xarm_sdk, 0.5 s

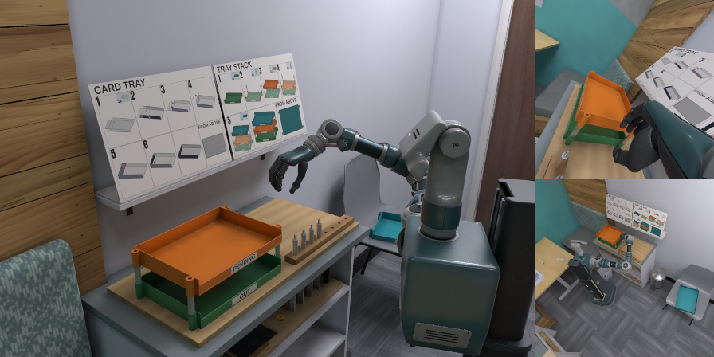R 446 -357 1027, 23 29 -93, 68 64 36, 34, tips 15 22 124, 21 72 126, 4 71 125, -13 72 122, -27 74 109. Base. Camera 172 913 1566, 23 -90 -36, -97 -25 0
arm.set_servo_cartesian([446.4, -356.8, 1027.3, 158.6, -3.1, 134.2])
arm.set_gripper_position(304)
arm.move_thumb(15.1, 22.2, 124.1)
arm.move_index(21.3, 71.6, 125.6)
arm.move_middle(4.1, 71.4, 125.0)
arm.move_ring(-12.8, 71.7, 121.6)
arm.move_little(-27.3, 74.0, 109.5)
base.move(0.0, 0.0, 0.0)

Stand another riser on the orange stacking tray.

arm.set_servo_cartesian([360.1, -412.2, 958.2, 166.9, -0.6, 119.5])
arm.set_gripper_position(305)
arm.move_thumb(15.1, 22.5, 123.9)
arm.move_middle(4.2, 70.9, 125.3)
arm.move_little(-27.7, 74.3, 109.5)
